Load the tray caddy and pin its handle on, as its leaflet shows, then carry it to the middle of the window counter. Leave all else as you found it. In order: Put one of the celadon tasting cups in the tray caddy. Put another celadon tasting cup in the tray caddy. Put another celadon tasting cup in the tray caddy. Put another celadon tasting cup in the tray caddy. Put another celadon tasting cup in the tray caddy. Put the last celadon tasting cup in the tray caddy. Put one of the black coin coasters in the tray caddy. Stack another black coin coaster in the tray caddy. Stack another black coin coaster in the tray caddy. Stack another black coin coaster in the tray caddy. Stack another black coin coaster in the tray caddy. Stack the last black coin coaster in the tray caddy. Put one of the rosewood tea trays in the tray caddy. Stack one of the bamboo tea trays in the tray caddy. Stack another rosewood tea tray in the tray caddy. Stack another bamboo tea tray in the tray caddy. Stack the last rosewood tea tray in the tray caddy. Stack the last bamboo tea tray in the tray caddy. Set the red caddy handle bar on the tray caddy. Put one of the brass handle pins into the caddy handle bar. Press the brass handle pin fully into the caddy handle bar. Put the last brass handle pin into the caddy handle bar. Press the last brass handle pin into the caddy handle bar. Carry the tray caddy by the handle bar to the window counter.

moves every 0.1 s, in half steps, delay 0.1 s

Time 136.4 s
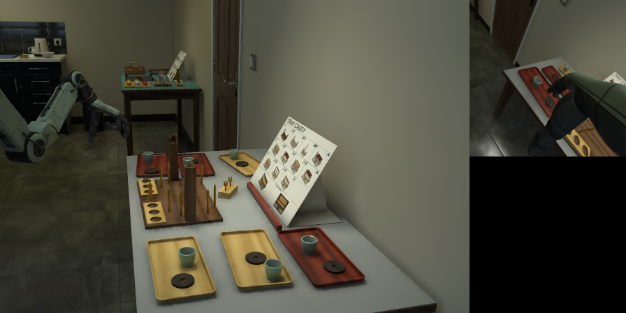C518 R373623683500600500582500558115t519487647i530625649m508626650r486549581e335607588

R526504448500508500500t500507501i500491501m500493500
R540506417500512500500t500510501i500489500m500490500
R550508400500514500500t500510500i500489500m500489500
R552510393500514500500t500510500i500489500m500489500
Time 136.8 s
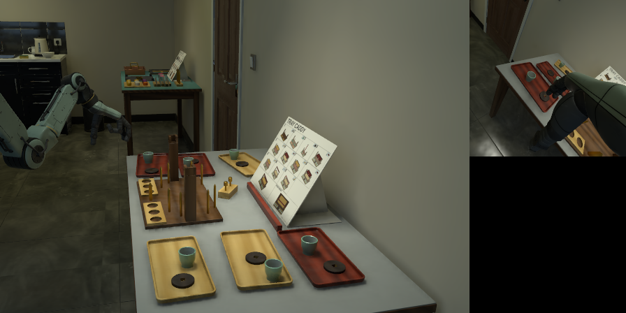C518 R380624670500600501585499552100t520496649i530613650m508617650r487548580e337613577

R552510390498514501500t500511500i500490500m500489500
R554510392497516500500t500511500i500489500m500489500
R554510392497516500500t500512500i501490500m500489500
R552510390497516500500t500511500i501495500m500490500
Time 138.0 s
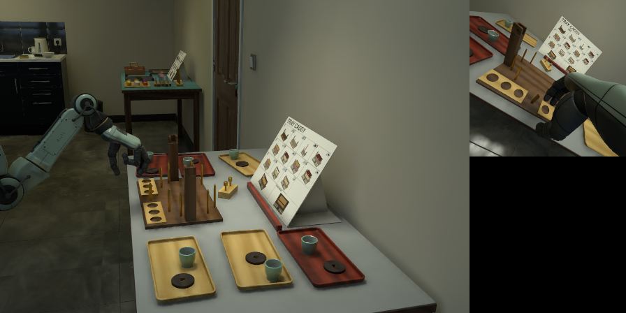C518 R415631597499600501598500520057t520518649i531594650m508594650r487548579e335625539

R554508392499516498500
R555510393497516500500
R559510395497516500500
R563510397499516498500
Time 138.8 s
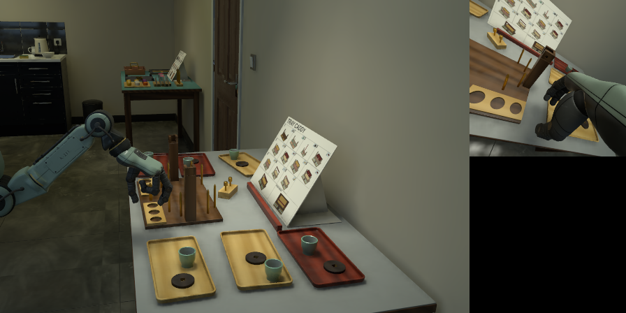C518 R442635550499600501600501497057t520518649i531595650m508594650r487548580e342625532

R574510402499516498500
R572510403499516498500
R573508404498514497500
R571508408496514498500
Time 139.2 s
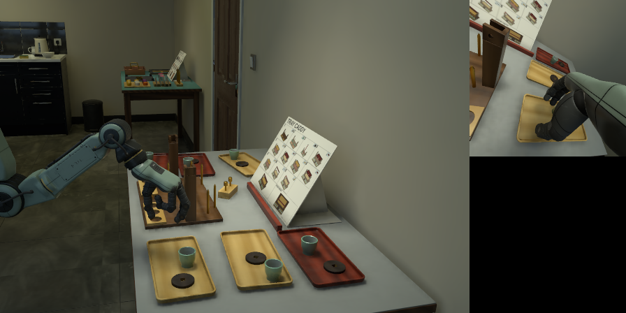C518 R457637528499600501599501485057t520518649i531595650m508594650r487548580e354622528

R566508415497514500500
R549514435499512498500
R526522465
R512520489498502497500
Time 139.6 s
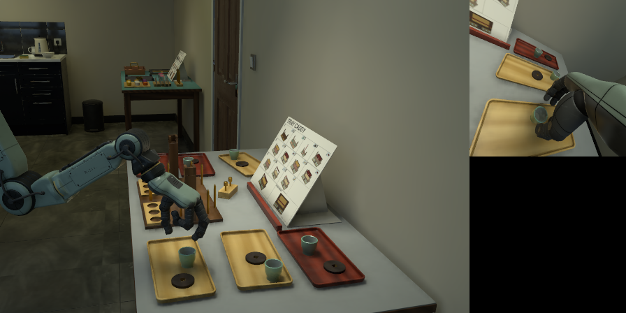C518 R469641511499600501597501476057t520518649i531595650m508594650r487548580e362619523

R504508499
hold
hold
R502504499
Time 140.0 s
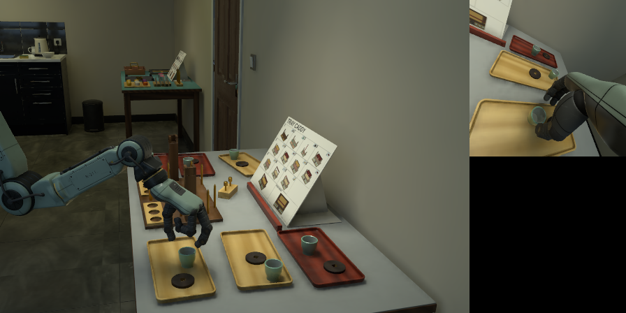C518 R470642511500600500597500475057t520518649i531595650m508594650r487548580e361619524

R503526500
R504548502
R503552500
R500542500
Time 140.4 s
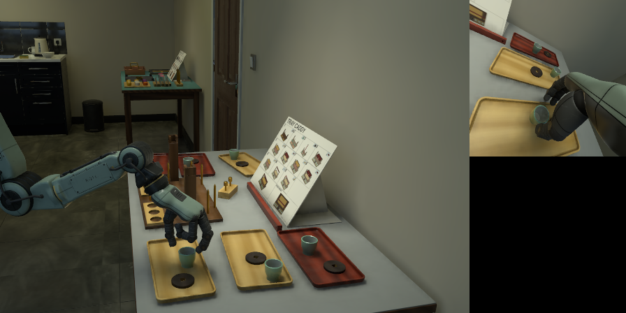C518 R471649511500600500597500476057t520518649i531595650m508594650r487548580e359620524

R500522500
R500506500
hold
Rt500502500i500498500m500498500
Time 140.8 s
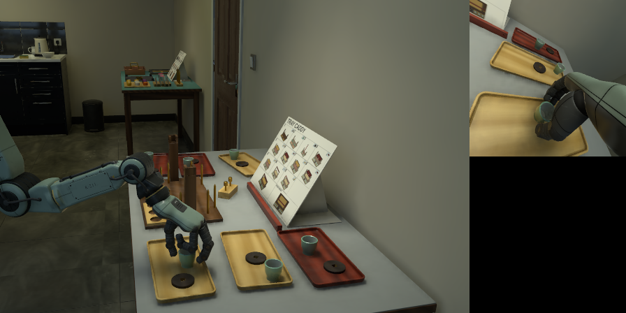C518 R471654511500600500597500475057t520518649i531594650m508594650r487548580e358620524

Rt500505500i500495500m500495500
Rt500509500i500492500m500491500
Rt500511500i500490500m500490500
Rt500511500i500489500m500489500
Rt500508500i500495500m500495500
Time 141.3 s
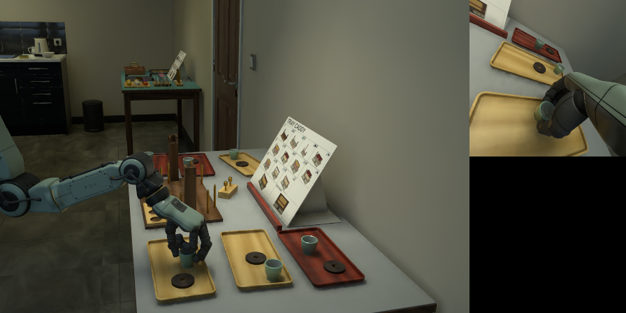C518 R471654511500600500597500475038t520527649i531585650m508584650r487548580e358620524

Rt500501499i500499499m500499499
Rt501508498i499497499m500497498r500500497
Rt501513496i499494498m500494497r500500496
Rt501515497i499493499
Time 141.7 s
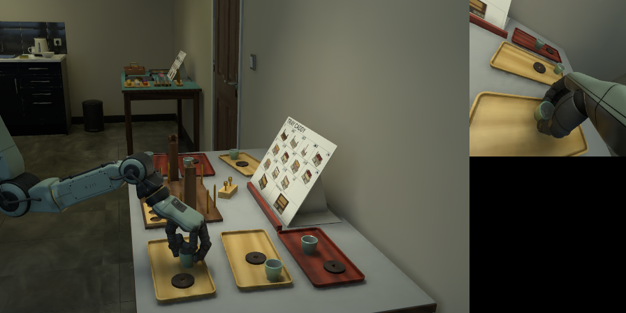C518 R471654511500600500597500475037t520528648i531585650m508583650r487549578e358620524

Rt501515497i499492499m500492498r500500496
hold
Ri499492498r500500497
Rm500493498r500501497
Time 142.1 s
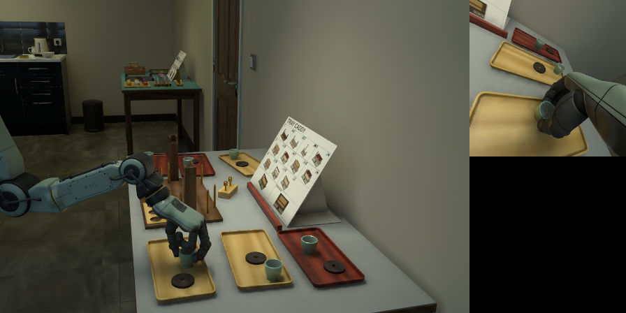C518 R471654511500600500597500475036t520528648i531584650m508583650r487549574e358620524

hold
R498496501r500501497
R494476509
R488458521r500501497
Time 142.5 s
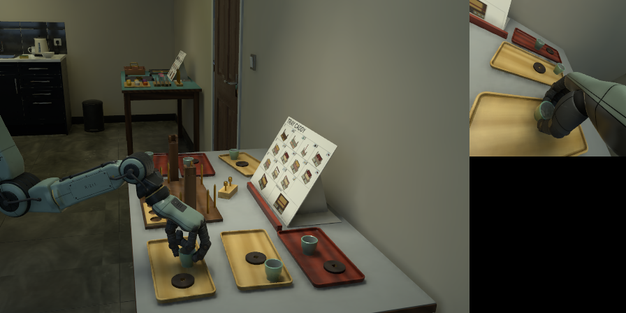C518 R471652512500600500597500475036t520528648i531584650m508583650r486550570e358620524

R471468552
R456486584
R445494599r500501499
R444494605
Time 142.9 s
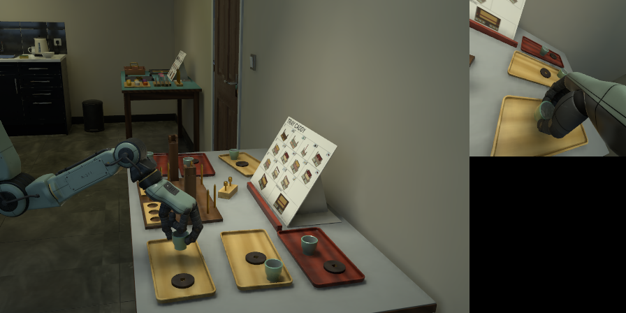C518 R462647528501600499597499475036t520528648i531584650m508583650r486551568e352623529

R444496605501500502500
R444496605
R442496606
R444496605
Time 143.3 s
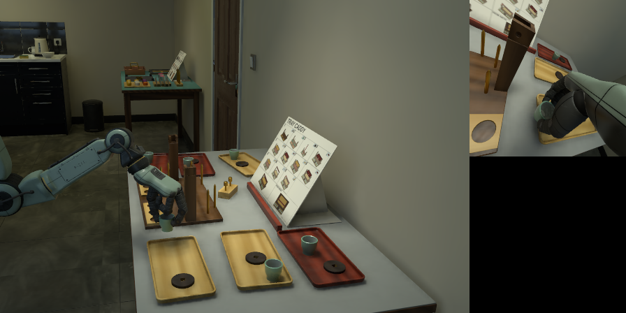C518 R449645551501600499597499475036t520528648i531584650m508583650r486551568e343625534

R445496607
R451496607
R461496605
R471498595
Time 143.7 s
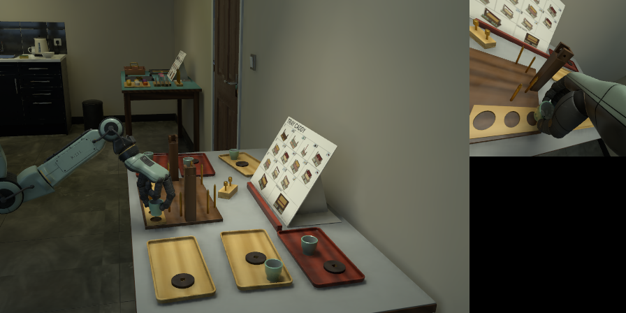C518 R439644574501600499597499475036t520528648i531584650m508583650r486551568e341625539

R484512565
R493522533
R496516511
R498506501
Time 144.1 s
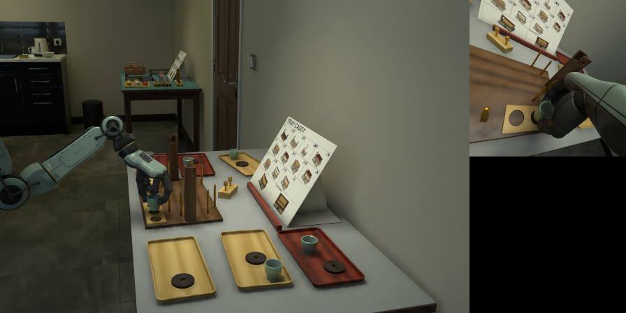C518 R436647584500600500597500475036t520528648i531584650m508583650r486551568e341624542

hold
R500500500
R500502500
R500510500
R498518501
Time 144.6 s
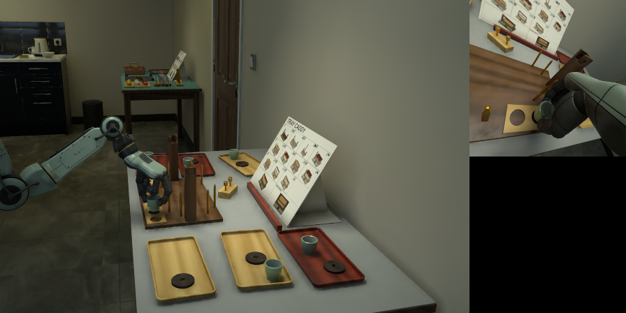C518 R436648584500600500597500475036t520528648i531584650m508583650r486551568e341624541

R498520501
R500518500
R500510500
hold
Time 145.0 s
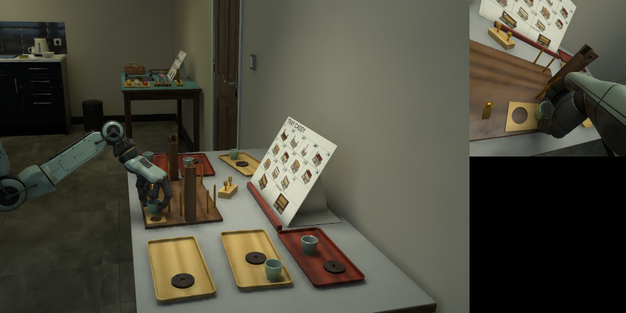C518 R436652584500600500597500475036t520528648i531584650m508582650r486551568e340625540

hold
Rt501508499i500496500m500496499
Rt500499500i500499500m500499500
Ri500501500m500501500
hold
Rt500500499i500501500m500501500
Rt500499500i500502500m500502500
Rt500495500i500506500m500506500r500500501
Rt500492500i500508500m500510500r500498505
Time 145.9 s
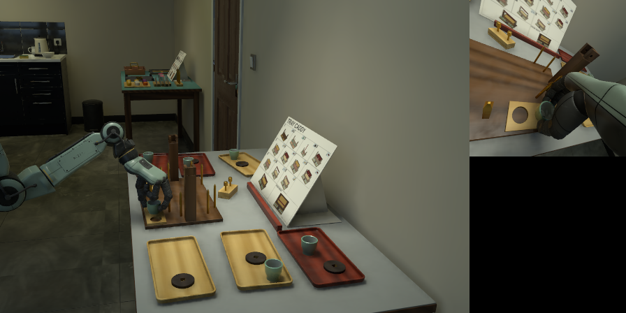C518 R436652584500600500597500475041t519525648i531586650m508585650r486551568e339625540

R500500500t500494500i500506500m500508500r500499506
Rt500497500m500504500r500499506
Rr500499506
Rr500499506
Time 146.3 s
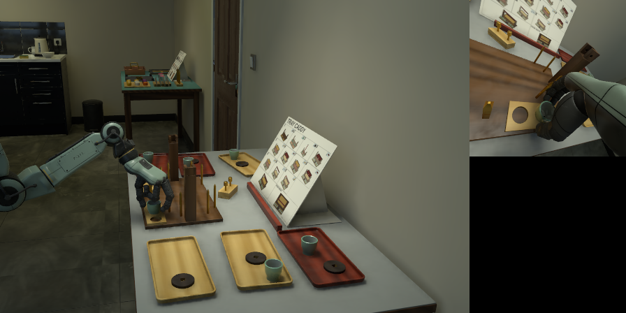C518 R436652584500600500597500475055t519519648i531593650m508594650r486550574e339625540

R500486500r500499504
R499460498r500499502
R496446488
R491450469
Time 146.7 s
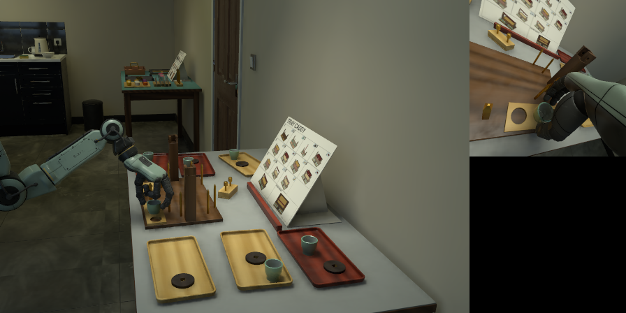C518 R436646583500600500597500475055t519519648i531593650m508594650r487548579e341624541

R488466441t500499500i500501500m500501500
R488486411500502500500
R514500402
R556504415498502501500
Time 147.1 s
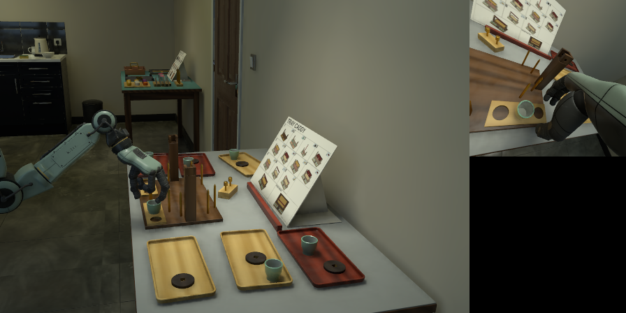C518 R434640568501600501597500475057t519518648i531594650m508594650r487548579e337626536

R588504431498502501500
R603504440500504500500
R604502442
R602500443499502498500
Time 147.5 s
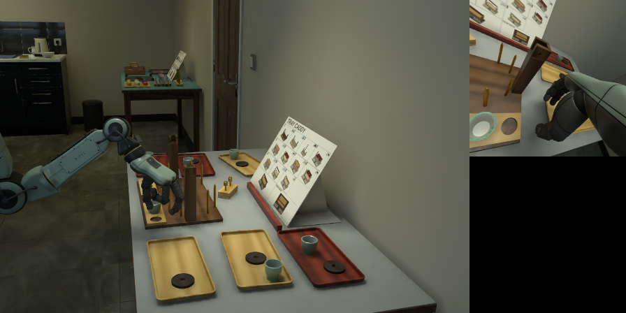C518 R453641553499600501596501473057t519518648i531594650m508594650r487548579e351622536

R602500443
R605502443499502498500
R603502444
R603502444499502496500
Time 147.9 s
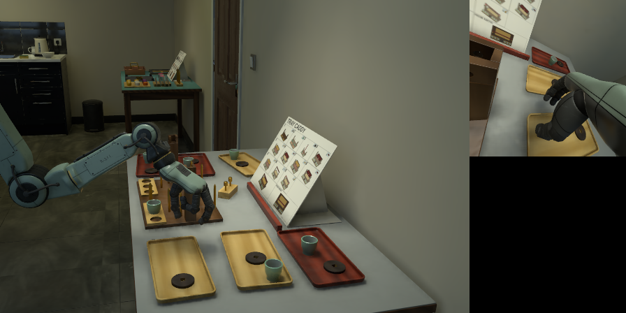C518 R476642539498600501596502472057t519518648i531594650m508594650r487548579e370615533

R602500446499504496500
R597500446
R583500454
R561500469
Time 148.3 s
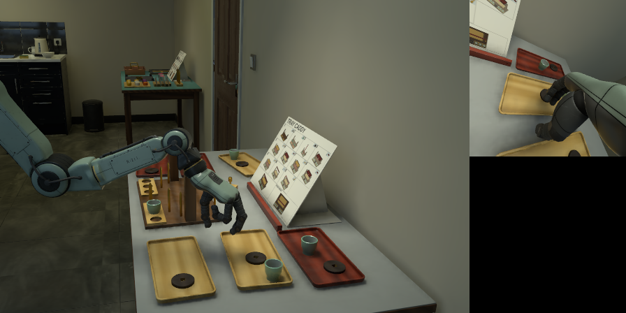C518 R498642527499600500595502470057t519518648i531594650m508594650r487548579e386605529

R535500483
R514498495
hold
hold
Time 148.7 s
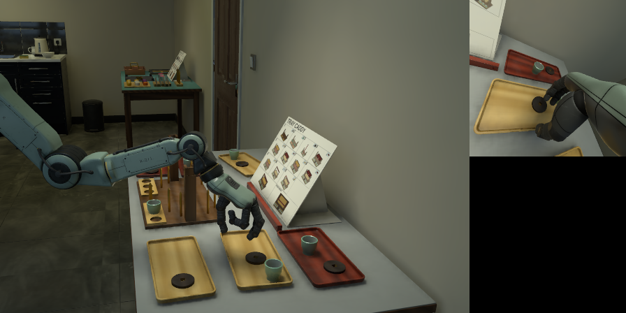C518 R504642523499600500595501470057t519518648i531594650m508594650r487548579e390602528

hold
hold
B501500499
B508500492
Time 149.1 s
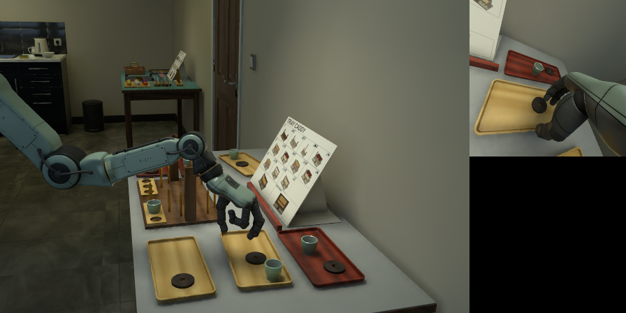C518 R504642524500600500595500470057t519518648i531594650m508594650r487548579e390602528

B521500478
R504504499 B535499464
B543498456
B546498454
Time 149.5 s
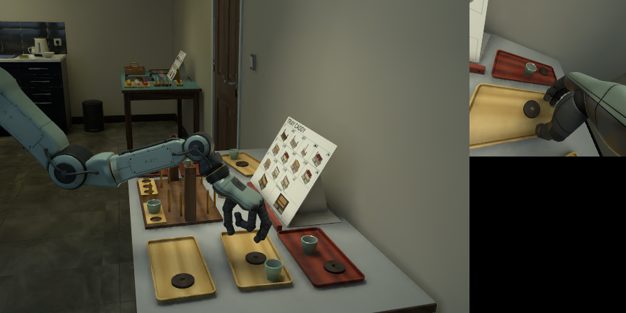C518 R513642513500600500593500463057t519518648i531594650m508594650r487548579e402602527

R500500497500502500500 B542498458
B533499466
R496496501 B520499480
hold
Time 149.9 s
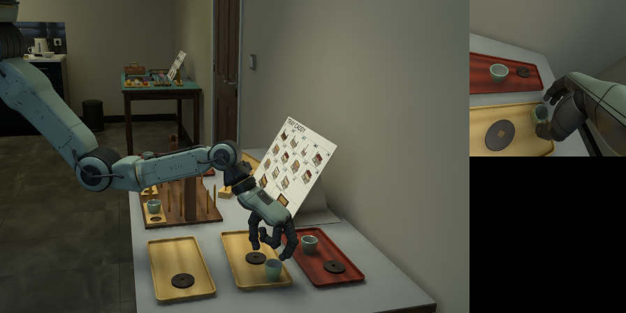C518 R526643498500600500587500451057t519518648i531594650m508594650r487548579e415602525

R497496502
hold
hold
hold
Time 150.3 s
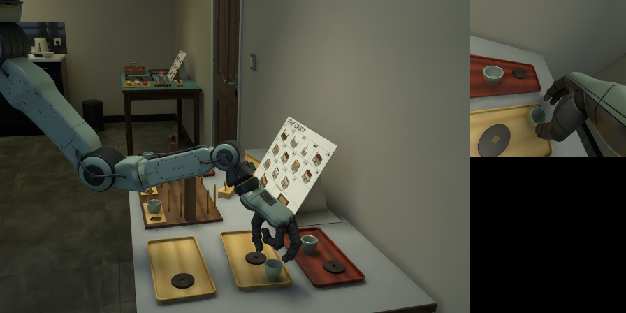C518 R526642497500600500587500451057t519518648i531594650m508594650r487548579e415602525

hold
hold
hold
hold
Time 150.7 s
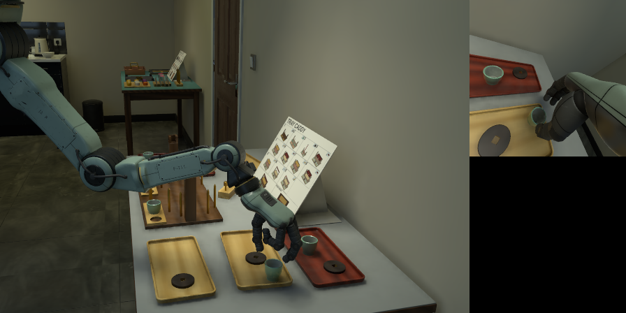C518 R527643497500600500587500451057t519518648i531594650m508594650r487548579e415602525

R500500500
R501510502
R501534502
R501550502
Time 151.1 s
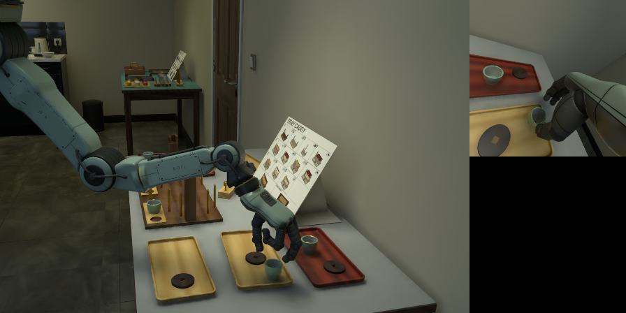C518 R527644498500600500587500451057t519518648i531594650m508594650r487548579e415602526

R501550502
R503536500
R500516500
hold
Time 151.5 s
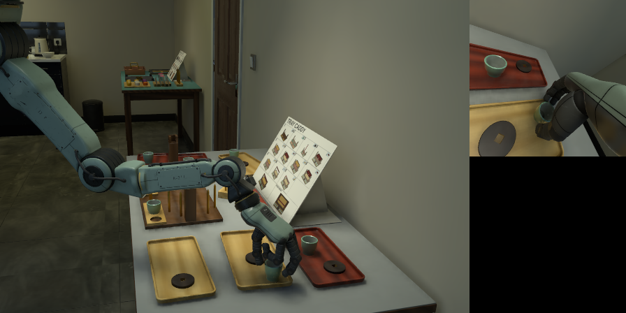C518 R527654498500600500587500451057t519518648i531594650m508594650r487548579e414603526

hold
R500500500t500503500i500497500m500497500
Rt500507500i500494500m500493500
Rt500510500i500491500m500490500
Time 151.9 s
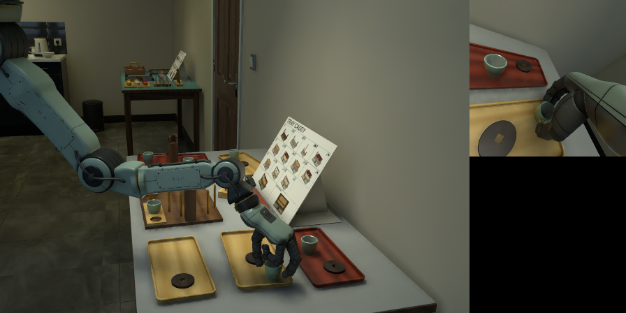C518 R527654498500600500587500451055t519519648i531593650m508593650r487548579e414603526

Rt500511500i500489500m500489500
Rt500510500i500493500m500495500
Rt500497500i500495500m500500499
Rt500502499i499499499m500497498
